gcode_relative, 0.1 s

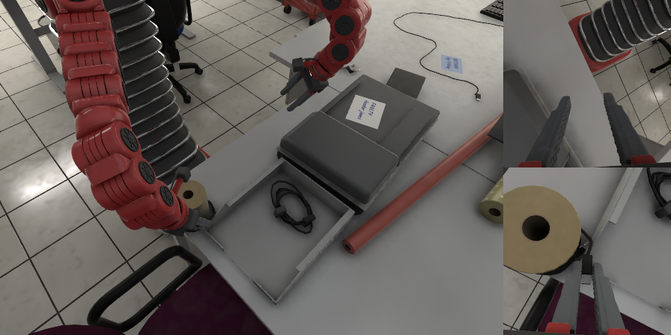R 673 -201 72, -4 42 -91, 91 39 14, 14. L 576 202 167, -47 -16 -87, -85 34 39, 44. Camera 981 -352 730, -42 43 -80, 69 72 2

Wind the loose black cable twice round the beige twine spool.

T1 G91 G1 X-1.5 Y-3.2 Z-3.8 A1.9 B-0.6 C-1.3 S0.1
T2 G91 G1 X0.0 Y0.1 Z0.0
